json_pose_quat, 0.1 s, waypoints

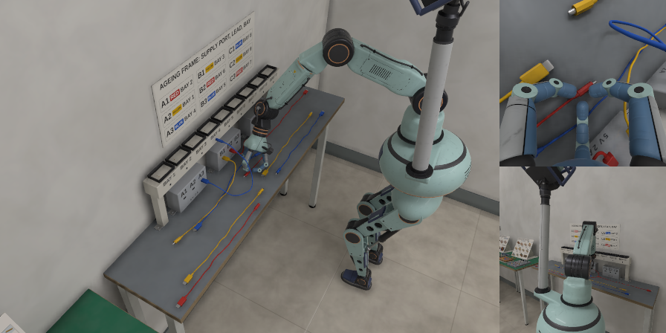R 485 386 16, 0 53 -85, 86 44 27, 21, tips 0 -18 133, 16 9 133, -16 9 133. Base. Camera -125 1416 1178, 37 -62 -69, -86 -51 0
{"arm": {"position": [0.485, 0.386, 0.016], "rotation": [0.136, -0.473, -0.837, -0.238], "gripper": 0.021, "thumb": [0.000, -0.018, 0.133], "index": [0.016, 0.009, 0.133], "middle": [-0.016, 0.009, 0.133]}, "base": [0.000, 0.000, 0.000]}

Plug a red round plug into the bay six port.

{"arm": {"position": [0.485, 0.386, 0.008]}}
